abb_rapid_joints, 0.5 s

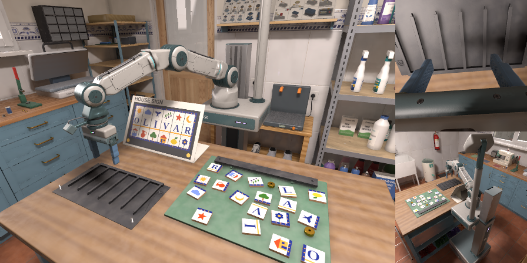R joints 13 64 -1 43 1 72 -15, 744 -170 140, 0 0 -100, 2 -100 0, 86. Torso joints 603. Base. Camera 1148 423 531, -79 -44 -43, -47 88 -3
MoveAbsJ [13.5,64.5,-1.3,43.1,1.2,72.1,-15.4], vmax, fine, tool0;
g_MoveTo 86.2;
Set_torso [603.1];
Set_base [0.0,0.0,0.0];

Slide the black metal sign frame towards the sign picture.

MoveAbsJ [13.8,71.9,-1.0,43.1,1.4,65.1,-15.6], vmax, fine, tool0;
g_MoveTo 35.7;
Set_base [0.2,0.0,0.0];
